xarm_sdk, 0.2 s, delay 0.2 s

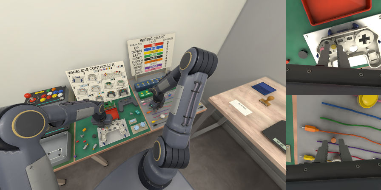R 346 -406 836, 0 0 -100, 5 -100 0, 23. L 434 -43 854, 1 -1 -100, -57 -82 0, 16. Base. Camera 36 -49 1528, 53 -40 -75, -60 -80 0
right.set_servo_cartesian([345.8, -406.2, 835.9, 179.8, -0.2, 3.0])
right.set_gripper_position(181)
left.set_servo_cartesian([433.9, -43.2, 853.6, 179.8, -0.7, -34.5])
left.set_gripper_position(126)
base.move(0.0, 0.0, 0.0)

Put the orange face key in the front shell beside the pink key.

right.set_servo_cartesian([346.4, -406.6, 822.5, 179.8, -0.2, 3.0])
left.set_servo_cartesian([427.4, 0.3, 878.5, 179.8, -0.6, -43.1])
left.set_gripper_position(180)
